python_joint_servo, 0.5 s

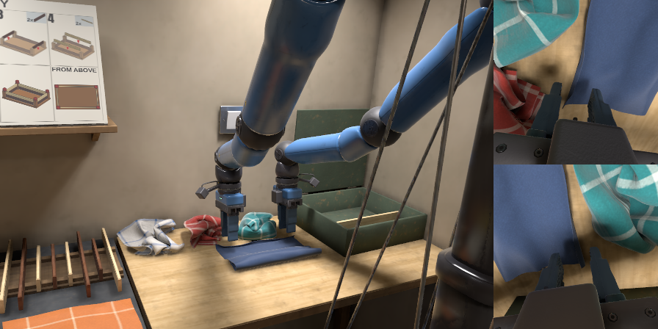R joints -15 33 40 2 -81 -74, 554 -86 44, -14 0 -99, 99 -4 -14, 36. L joints -13 35 36 2 -79 -80, 563 101 44, -14 0 -99, -99 4 14, 36. Torso joints 816. Base. Camera -424 577 549, 85 -45 -26, -45 -89 5
right.servo_j([-0.254, 0.574, 0.699, 0.031, -1.407, -1.289])
right.gripper.move(0.036)
left.servo_j([-0.219, 0.610, 0.632, 0.030, -1.380, -1.399])
left.gripper.move(0.036)
torso.move(0.816)
base.move(0.000, 0.000, 0.000)

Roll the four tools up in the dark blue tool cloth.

right.servo_j([-0.349, 0.267, 1.267, 0.019, -1.582, -1.179])
right.gripper.move(0.058)
left.servo_j([-0.293, 0.267, 1.264, 0.017, -1.584, -1.327])
left.gripper.move(0.058)
